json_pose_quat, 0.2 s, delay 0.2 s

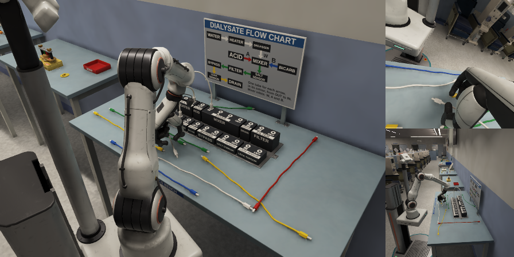R 362 358 54, 22 -9 -97, -93 29 -24, 9, tips 25 45 154, 25 89 157, 9 62 105, -14 57 94, -30 56 84. Base. Camera -116 -552 836, 44 69 -57, 82 -57 -5
{"arm": {"position": [0.362, 0.358, 0.054], "rotation": [0.064, -0.586, 0.801, -0.101], "gripper": 0.009, "thumb": [0.025, 0.045, 0.154], "index": [0.025, 0.089, 0.157], "middle": [0.009, 0.062, 0.105], "ring": [-0.014, 0.057, 0.094], "little": [-0.030, 0.056, 0.084]}, "base": [0.000, 0.000, 0.000]}

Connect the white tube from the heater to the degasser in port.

{"arm": {"position": [0.370, 0.362, 0.025], "rotation": [0.062, -0.586, 0.802, -0.102], "gripper": 0.010, "thumb": [0.025, 0.044, 0.154], "ring": [-0.014, 0.058, 0.093]}}
